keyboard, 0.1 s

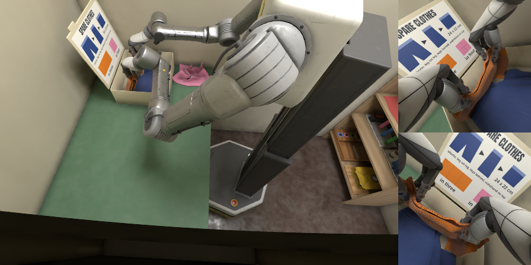R -315 736 899, -17 98 -1, -98 -17 -5, 3, tips 16 37 135, 26 55 136, 8 57 136, -11 50 130. L -308 733 755, -14 99 8, 86 16 -49, 3, tips 16 -36 135, 25 -55 136, 7 -54 137, -11 -52 131. Base. Camera 1654, 3 87 50, 100 -3 0

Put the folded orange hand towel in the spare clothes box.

R> d5 f3 x3 L> d4 f4 x3
